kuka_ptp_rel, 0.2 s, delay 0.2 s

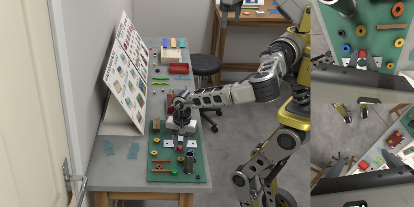R joints 132 7 -91 84 -49 98 -101, 339 37 363, 0 0 -100, 0 100 0, 110. L joints 67 111 -92 102 93 -66 -79, 223 573 30, 0 0 -100, 93 36 0, 23. Torso joints 417. Camera -366 1484 889, 53 -67 -52, -78 -62 1

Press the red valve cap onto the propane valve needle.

R: PTP_REL {A1 -0.13, A2 -0.02, A3 -0.09, A4 0.21, A5 -0.10, A6 -0.22, A7 0.10}
L: PTP_REL {A1 0.78, A2 -2.00, A3 3.53, A4 5.16, A5 -1.19, A6 -3.91, A7 7.59}
L: GRIP(0.0)
SET_torso({t1 1.7})
